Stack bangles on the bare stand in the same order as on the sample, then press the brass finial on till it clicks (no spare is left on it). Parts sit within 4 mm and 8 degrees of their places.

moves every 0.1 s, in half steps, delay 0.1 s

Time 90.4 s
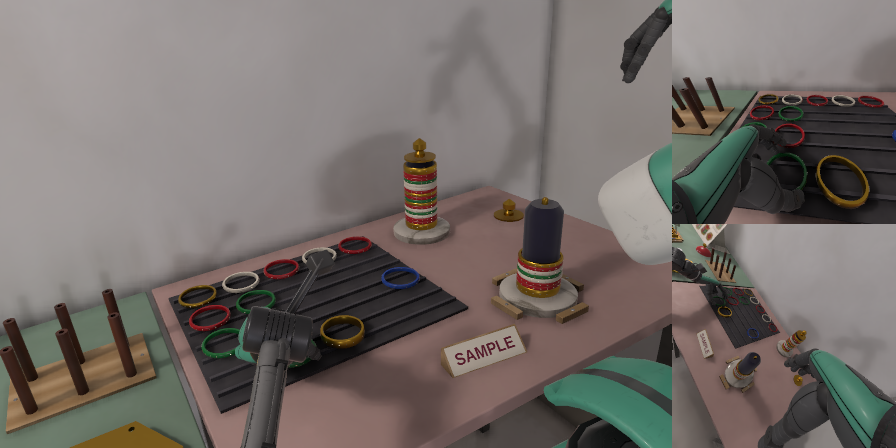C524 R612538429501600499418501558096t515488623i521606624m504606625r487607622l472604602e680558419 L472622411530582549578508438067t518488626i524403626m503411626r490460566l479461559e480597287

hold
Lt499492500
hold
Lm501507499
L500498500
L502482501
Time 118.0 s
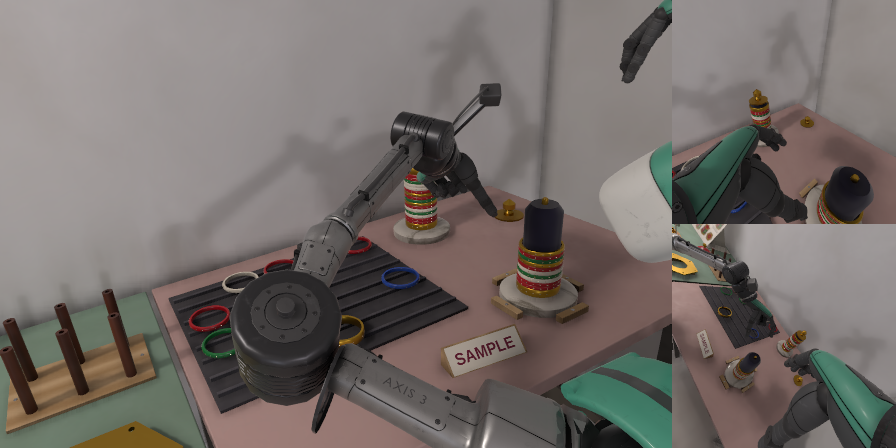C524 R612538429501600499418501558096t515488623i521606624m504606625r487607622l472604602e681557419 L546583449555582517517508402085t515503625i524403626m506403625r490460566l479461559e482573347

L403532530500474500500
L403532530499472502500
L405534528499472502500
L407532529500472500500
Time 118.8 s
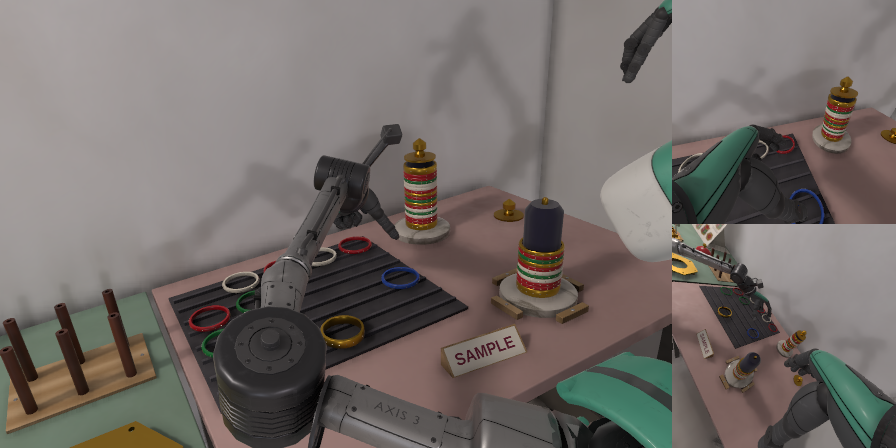C524 R612538429501600499418501558096t515488623i521606624m504606625r487607622l472604602e681557419 L505597463545582536553509416086t515503624i524403626m506403625r490460566l479461559e479579343

L407536531500472500500
L407536531501474502500
L407536529501476502500
L407536529500478500500
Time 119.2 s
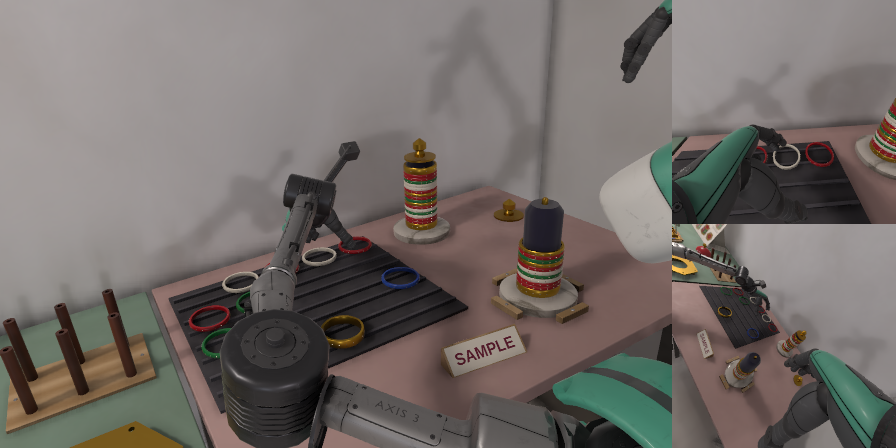C524 R612538429501600500418501558096t515488623i521606624m504606625r487607622l472604602e680558419 L485605469537582544568508427086t515504624i524403626m506403625r490460566l479461559e479582346

L409534529500482500500e513510530
L422530527502488501500
L440520521501492502500
L466512511
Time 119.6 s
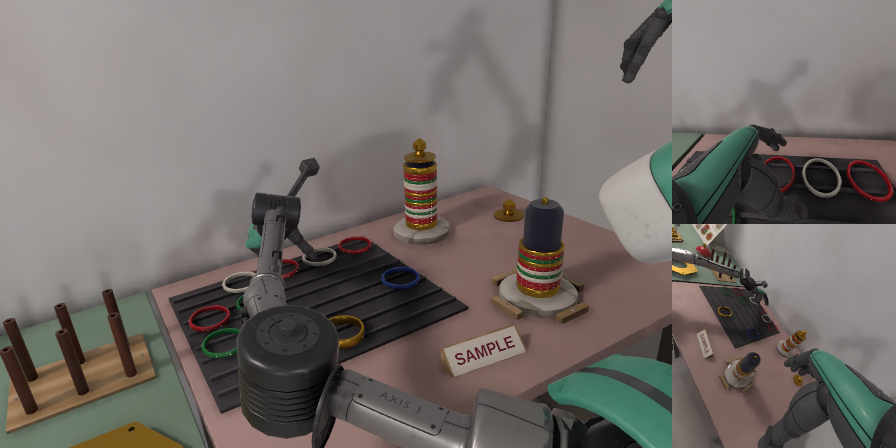C524 R612538429501600499418501558096t515488623i521606624m504606625r487607622l472604602e680558419 L465612475531582548577508437086t515504624i524403626m506403625r490460566l479461559e481585352

hold
hold
hold
L501520498
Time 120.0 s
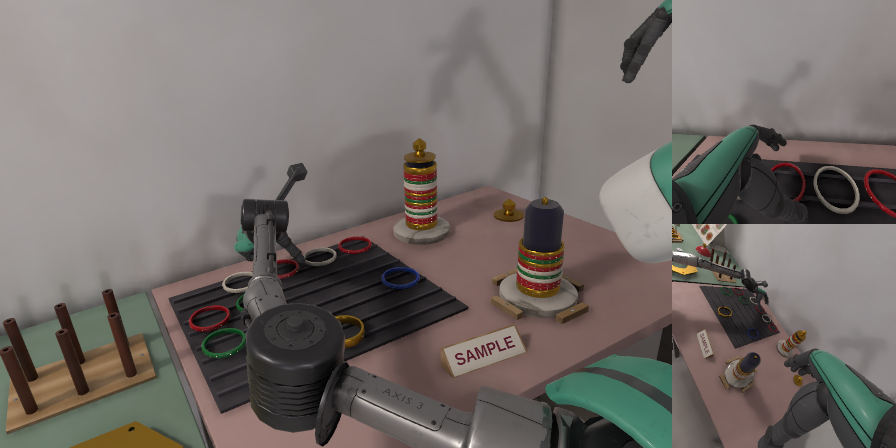C524 R612538429501600499418501558096t515488623i521606624m504606625r487607622l472604602e680558419 L461614477530582549578509438086t515504624i524403626m506403625r490460566l479461559e482586354

L499540498
L499542498
L500526500
L502514499
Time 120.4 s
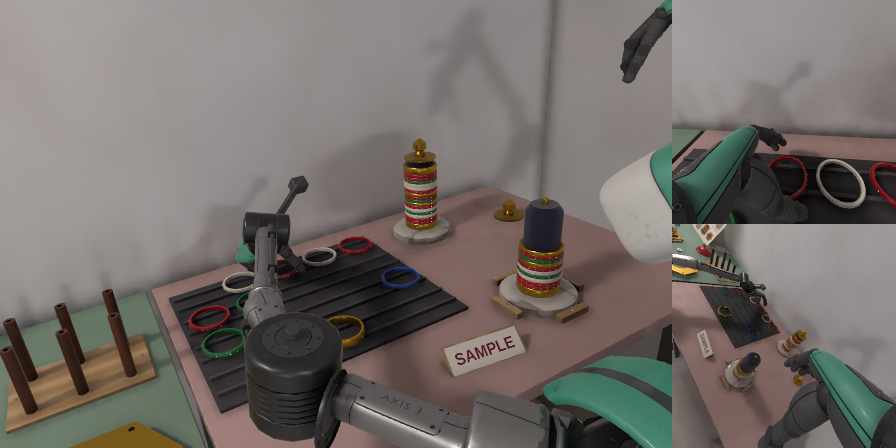C524 R612538429501600499418501558096t515488623i521606624m504606625r487607622l472604602e680558419 L461620476529582549578509438086t515504624i524403626m506403625r490460566l479461559e482588354

hold
hold
hold
Lt501490501m498506500
Lt502488501
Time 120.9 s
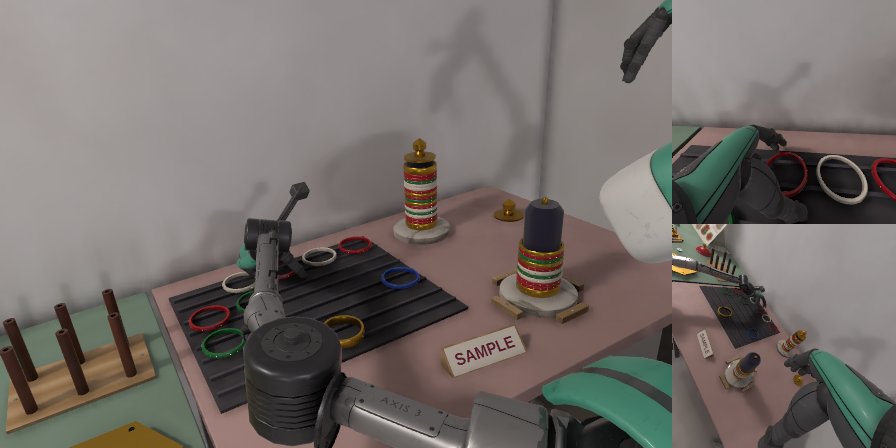C524 R612538429501600499418501558096t515488623i521606624m504606625r487607622l472604602e680558419 L461622476530582549578509438083t515502625i524403626m506404625r490460566l479461559e481589353

Lt502488501m498506500
Lt502489501m499505500
Lt501491500m499504500
Lt501493500m499504500
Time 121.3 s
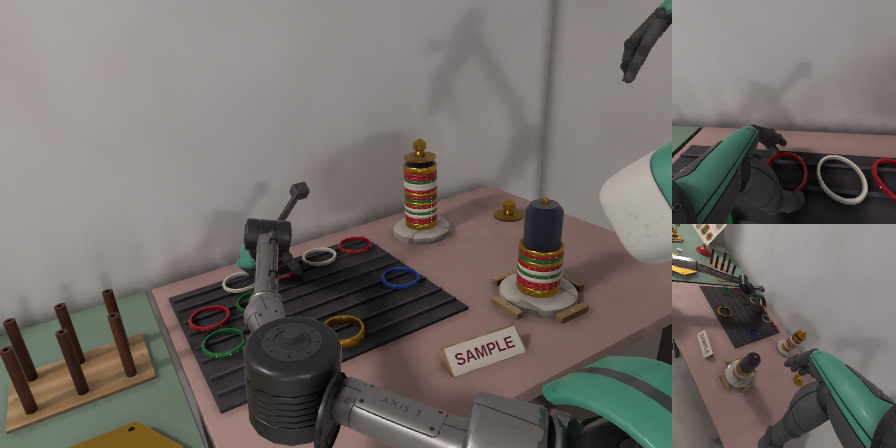C524 R612538429501600499418501558096t515488623i521606624m504606625r487607622l472604602e680558419 L461622476530582549578509438068t518489626i524403626m504410625r490460566l479461559e481589353

Lt500493500
Lt500493500
hold
Lt499494500m500505500
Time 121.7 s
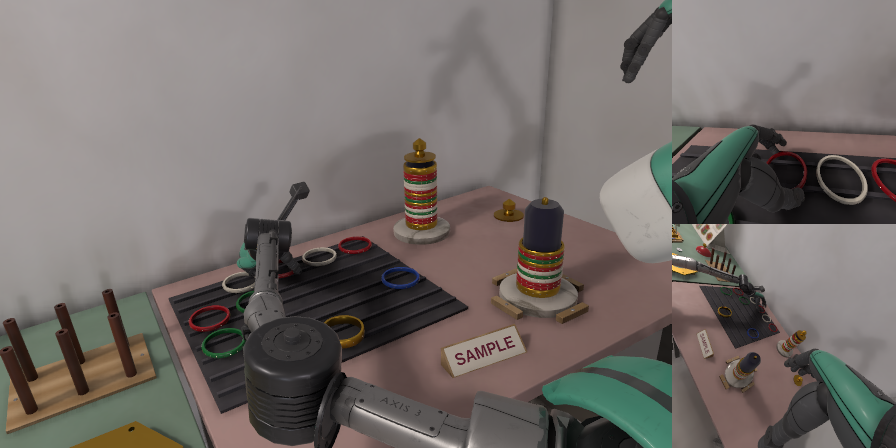C524 R612538429501600499418501558096t515488623i521606624m504606625r487607622l472604602e680558419 L461622476529582549578509438066t518487626i524403626m503409625r490460566l479461559e481589353

Lt499495500
hold
L500496500
L502482499
L509462498
L525440492e499472487
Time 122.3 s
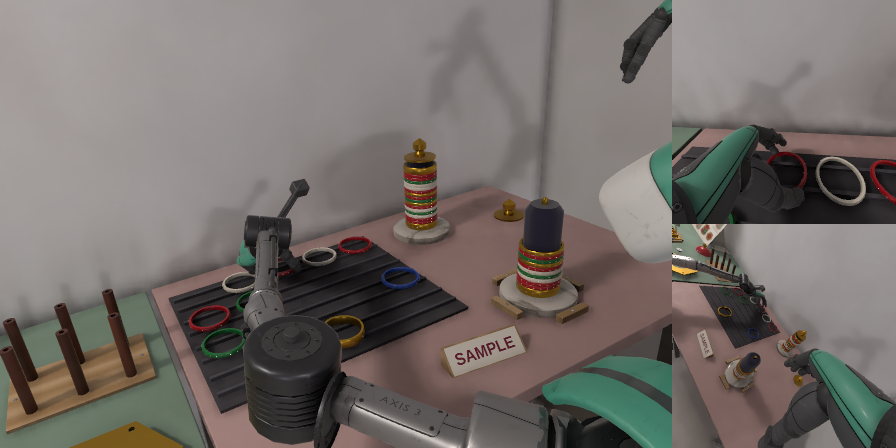C524 R612538429501600499418501558096t515488623i521606624m504606625r487607622l472604602e680558419 L461620476530582549578509438066t518487626i524403626m503409625r490460566l479461559e481589353

L541428486500502500500e498464485
L560424479500508500500e495466480
L573430476500514500500e494474476
L582438474498518499500e496478478
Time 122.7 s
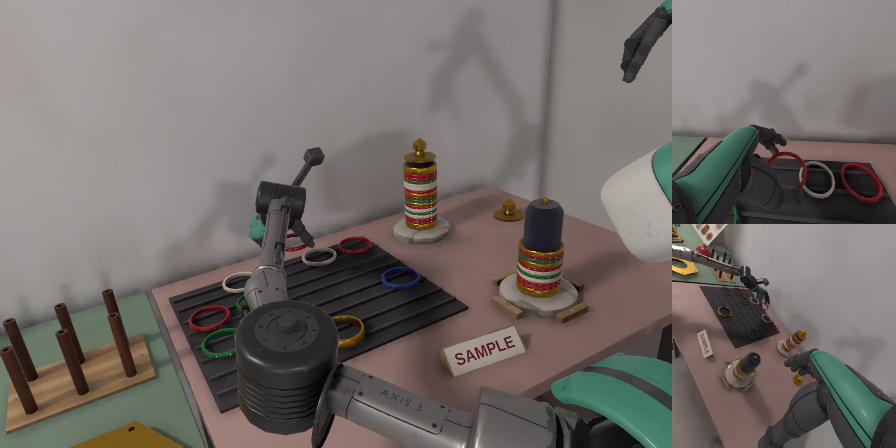C524 R612538429501600499418501558096t515488623i521606624m504606625r487607622l472604602e681558419 L473603473532582548575509434066t518487626i524403626m503409625r490460566l479461559e480581349

L584442473499520498500e496480482
L588448472501524498500e496484482
L591454471500526500500e498486485
L593456471500526500500
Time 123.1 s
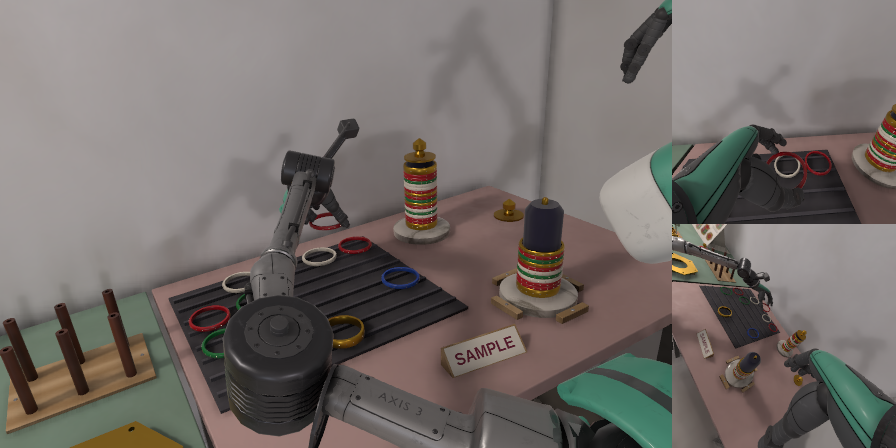C524 R612538429501600499418501558096t515488623i521606624m504606625r487607622l472604602e680558419 L489594468538582543565509425066t518487626i524403626m503409625r490460566l479461559e480578346

L595458470501526498500
L595466470499528498500
L595468470498528499500
L597472470498528499500e506486502
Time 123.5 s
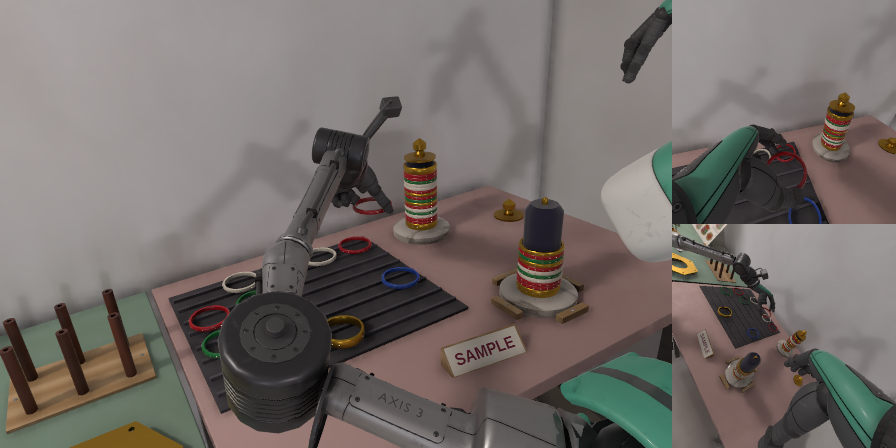C524 R612538429501600499418501558096t515488623i521606624m504606625r487607622l472604602e681557419 L512585460547582534548509413066t518487626i524403626m503409625r490460566l479461559e480575344

L597472470501528498500
L597474470501528498500
L599478471500526500500
L599482471500526500500
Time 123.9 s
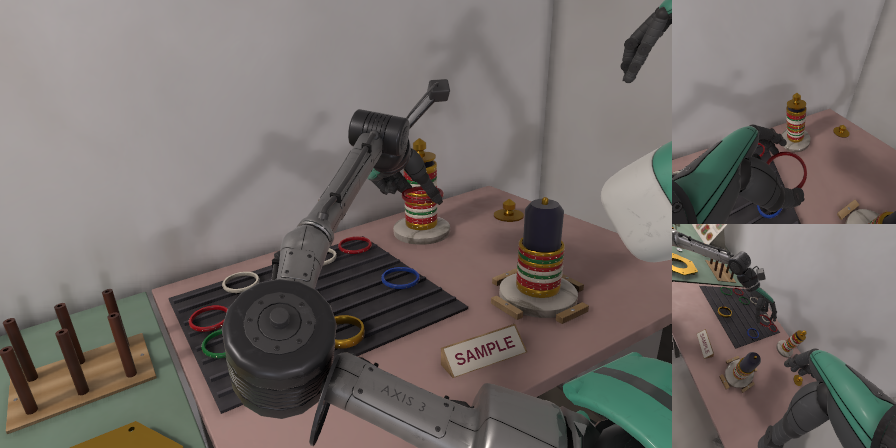C524 R612538429501600499418501558096t515488623i521606624m504606625r487607622l472604602e681557419 L533579454552582524530509405066t518487626i524403626m503409625r490460566l479461559e482573346

L600484469499524498500e514484518
L600486469499522498500e513482514
L600488469500520500500
L600492469500518500500
